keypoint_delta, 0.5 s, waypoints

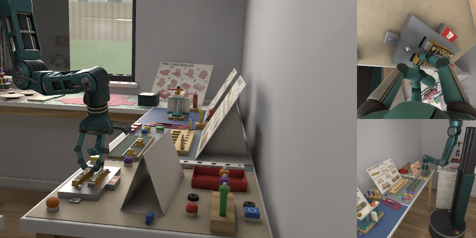R -233 338 952, -4 91 -41, -12 -42 -90, 25, tips 0 30 107, 14 8 155, -15 8 155. Base. Camera 372, 1 20 98, 100 -4 0

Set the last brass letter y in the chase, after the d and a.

R500501499501502503500498495t500500499i503501500m497502500
